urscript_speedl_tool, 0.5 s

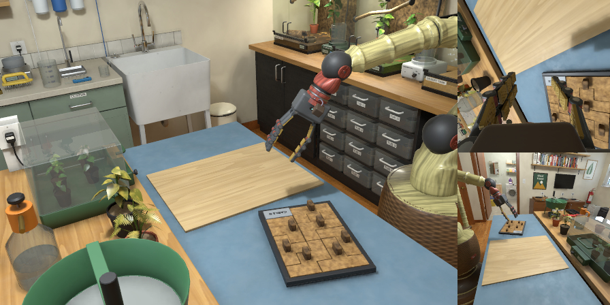R 122 546 1098, -54 84 -4, 84 54 -2, 70. Base. Camera 1524, -3 44 90, 100 6 0

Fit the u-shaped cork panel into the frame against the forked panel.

speedl(in_tool([0.009, -0.010, 0.006, 0.05, -0.09, 0.05]), a=5)
rq_move(121)
set_base([0.000, 0.000, 0.000])
